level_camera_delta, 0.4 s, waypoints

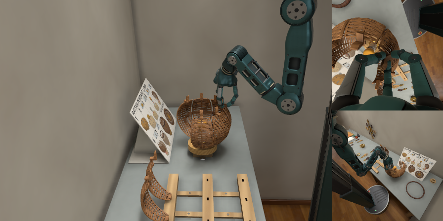R 210 603 1259, -5 100 -2, 40 0 -92, 14, tips 0 -14 152, 15 9 152, -13 8 152. Base. Camera 855, -3 44 90, 100 7 0

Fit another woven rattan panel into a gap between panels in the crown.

R500509500500500500486t500513492i481492490m520489488 B500500500
